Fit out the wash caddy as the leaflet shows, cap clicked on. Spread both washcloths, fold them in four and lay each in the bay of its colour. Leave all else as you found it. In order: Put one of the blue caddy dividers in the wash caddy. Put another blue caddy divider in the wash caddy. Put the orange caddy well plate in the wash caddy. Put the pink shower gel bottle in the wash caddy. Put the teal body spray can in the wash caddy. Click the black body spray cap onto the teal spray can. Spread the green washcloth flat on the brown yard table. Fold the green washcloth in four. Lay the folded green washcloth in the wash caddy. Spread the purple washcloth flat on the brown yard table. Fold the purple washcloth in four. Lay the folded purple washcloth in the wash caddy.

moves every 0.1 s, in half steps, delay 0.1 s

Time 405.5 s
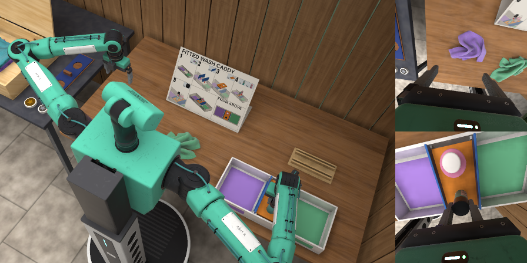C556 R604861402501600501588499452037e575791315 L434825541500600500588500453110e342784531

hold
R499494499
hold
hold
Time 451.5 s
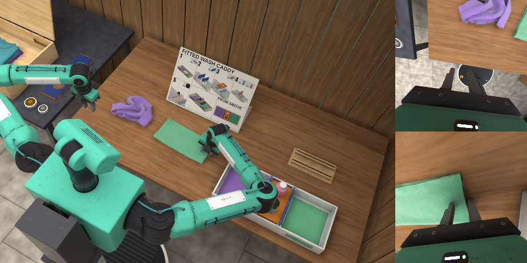C556 R537889480485598510583518448033e579814391 L404834503500600499588499453032e311780492

R499504499
R499502499500500500497
hold
R499502499500500500490
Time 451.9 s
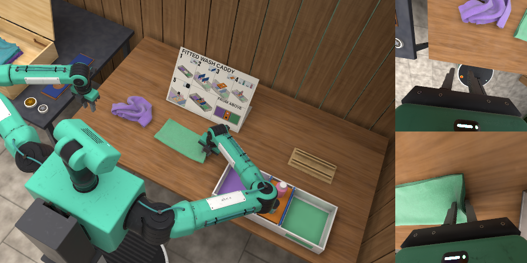C556 R537890480484598511583519447021e579814390 L404834503500600499588499453032e311780492

R500504497
hold
hold
R500504497499500501494
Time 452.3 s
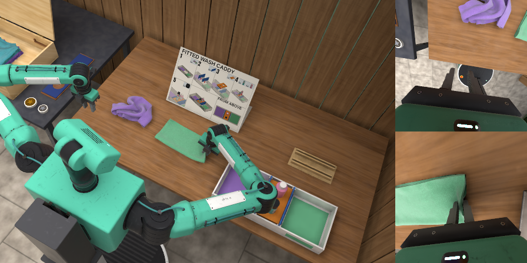C556 R536890480484598511583519448012e579814390 L404834503501600499588499453032e311780492

R500504497499500501494
hold
hold
R493490502498500496500
R481472509
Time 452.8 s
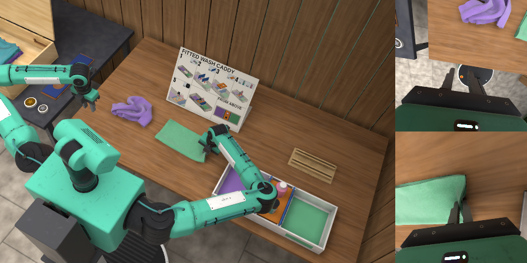C556 R536890480483598511583520447009e579814390 L404834503501600499588499453032e311780492

R464448521496498493500
R450430530494498489500
R433424539492498485500
R422432545489498482500e453456601
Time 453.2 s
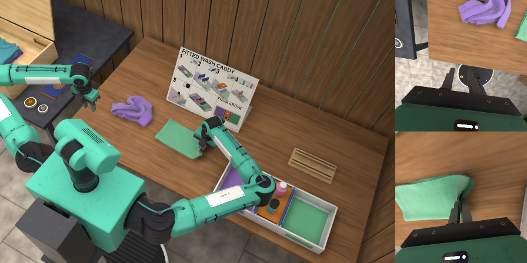C556 R530880484488599508584514448007e577810398 L404834503500600499588499453032e311780492

R417448548487498479500
R413462550485498475500
R411486551483496474500
R410504553483496474500
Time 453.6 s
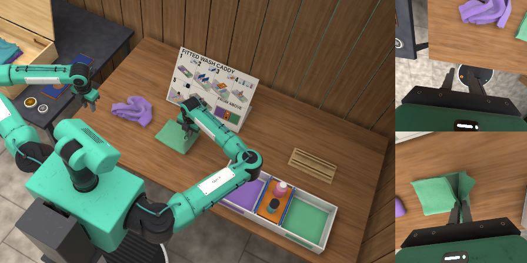C556 R513869494502600498585497448007e564803420 L404834503500600499588499453032e311780492

R415520550485498475500e385502600
R421528544489498476500e382508589
R440526532492498482500e406508563
R460518520494498489500 Le501504501
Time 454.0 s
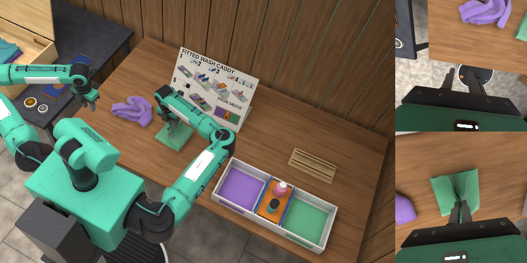C556 R495873506520597487584476451007e541802441 L404834503501600499588499453032e311779492

R483506509497500494500
R496498502
hold
hold
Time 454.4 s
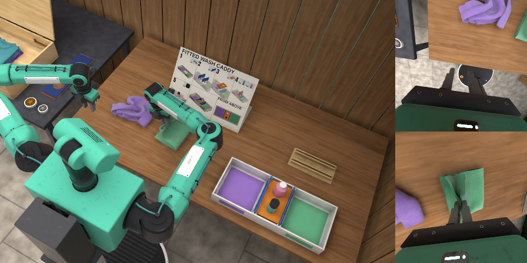C556 R489875509526595484583470453007e532803447 L404834503501600499588499453032e312780492

hold
hold
R496506502500500497500
R490518505497498494500
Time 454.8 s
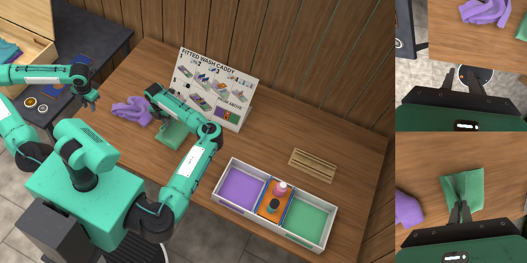C556 R489875509526595484583470453007e532803447 L404834503501600499588499453032e311780492

R481534509494498492500
R475542512494500489500
R476536511495500490500
R483522506497498492521
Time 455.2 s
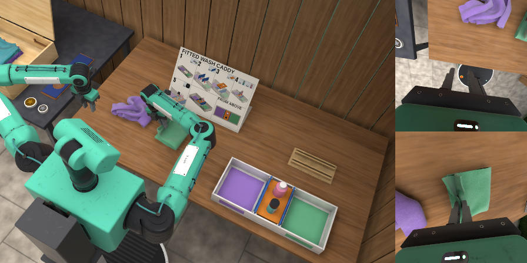C556 R486882511531593481581464454007e524807450 L404834503501600499588499453032e311780492

R494510500
hold
hold
R501496499
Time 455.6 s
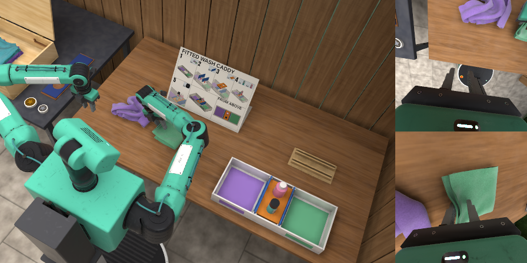C556 R484885512534592479580460456028e519809452 L404834503501600499588499453032e312780492

R497484500
R496466502501500501503
R500446497503502506500
R512440490506502511507
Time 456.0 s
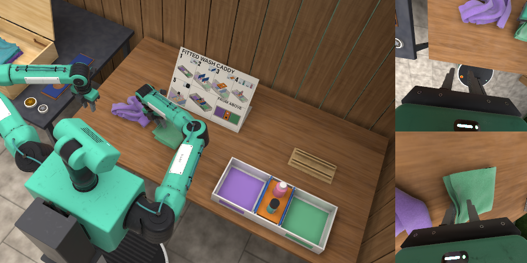C556 R483882513534592480580460456031e519807452 L404834503501600499588499453032e311780492

R539458476514502524500
R565484462520504535508e631498433
R578502452521504539500e641510413
R578502452523504540507 Le500500500
